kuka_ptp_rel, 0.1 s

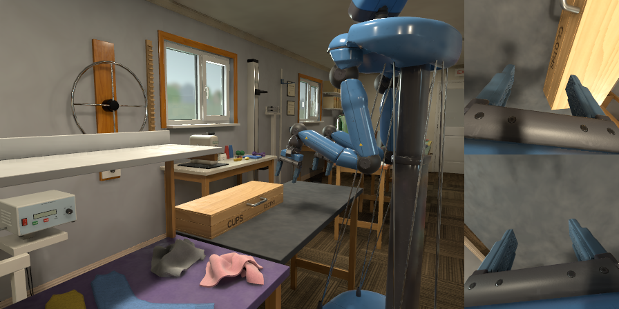R joints -25 -11 129 -6 -107 -63, 369 -107 148, 21 -2 -98, -97 7 -21, 80. L joints 12 -23 141 -1 -103 -89, 325 270 167, 26 6 -96, 94 22 26, 80. Torso joints 751. Base. Camera -564 1421 441, 73 -67 -12, -67 -74 -1

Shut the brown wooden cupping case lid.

END
